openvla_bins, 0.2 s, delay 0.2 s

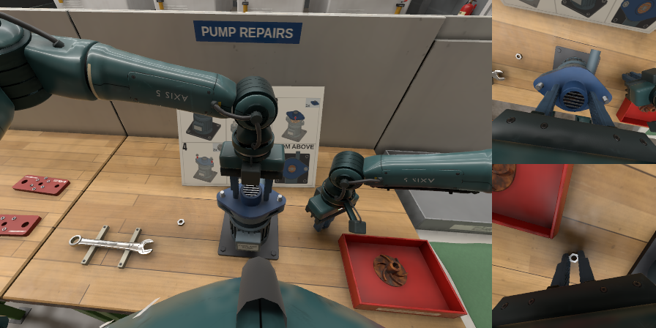R 203 162 571, 0 72 70, -91 29 -30, 16. L 11 62 454, 0 72 70, 100 6 -6, 53. Base. Head 3 45. Camera 531, 0 -71 -70

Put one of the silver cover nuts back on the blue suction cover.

128 128 128 128 128 128 1 128 128 128 128 128 128 145 128 128 128 128 128
